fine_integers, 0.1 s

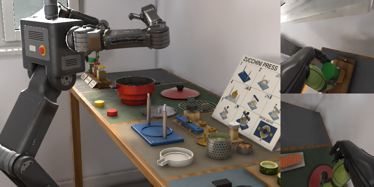R 499 -194 234, 0 1 -100, 92 38 0, 30, tips 16 16 107, 16 78 107, 6 43 75, -10 40 66, -21 39 59. L 494 304 114, 8 -5 -100, 41 -91 8, 46, tips 15 -15 125, 24 -76 125, 6 -76 125, -10 -43 56, -22 -42 51. Base. Camera -1132 -1718 611, 68 68 -27, 70 -71 -1
49857,-19378,23439,-17423,-26109,-74,3001,1600,1571,10695,1604,7827,10735,630,4319,7451,-961,4025,6570,-2100,3933,5920,49386,30398,11389,30063,6489,1007,4579,1512,-1486,12451,2373,-7554,12522,603,-7577,12534,-1010,-4260,5559,-2198,-4175,5085,0,0,0

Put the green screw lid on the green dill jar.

49847,-19354,23454,-17426,-26116,-60,3015,1594,1512,10670,1576,7848,10714,632,4320,7461,-985,4021,6515,-2154,3940,5848,49670,30317,11753,30255,7455,488,5900,1513,-964,12452,2414,-8306,12522,601,-8301,12534,-1009,-4100,6121,-2150,-3968,5441,-4,-4,1
